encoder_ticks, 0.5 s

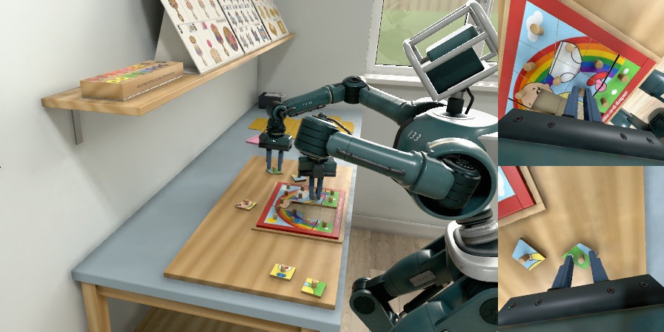R joints 105 40 -115 81 -75 77 -49, 540 -257 820, 0 0 -100, 100 -9 0, 30. L joints 105 6 -105 100 -76 74 13, 367 -51 825, -1 0 -100, -97 -23 1, 11. Torso joints 257. Base. Camera 262 1169 1409, 24 -90 -38, -97 -26 2
3245,2506,738,2964,1190,2927,1493,30,3246,2112,852,3182,1183,2893,2201,11,257,0,0,2048

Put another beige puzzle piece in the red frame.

3246,2507,738,2965,1190,2927,1494,0,3248,2111,847,3187,1173,2888,2208,30,256,0,0,2048
